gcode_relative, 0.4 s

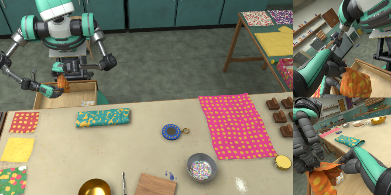R 468 5 941, -44 72 -54, 81 58 11, 0, tips 15 41 125, 21 51 126, 3 48 126, -13 47 122, -28 49 110. L 394 -8 1022, -20 -34 -92, 46 80 -40, 0, tips 14 -38 125, 23 -49 125, 4 -48 126, -13 -47 122, -28 -49 109. Base. Camera 1759 421 2270, -66 8 -75, 10 99 1

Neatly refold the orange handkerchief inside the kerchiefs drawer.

T1 G91 G1 X4.9 Y-8.1 Z3.9 A-5.7 B-6.1 C7.9 S0.0
T2 G91 G1 X-8.6 Y-4.3 Z-11.5 A-0.6 B-0.4 C4.7 S0.0
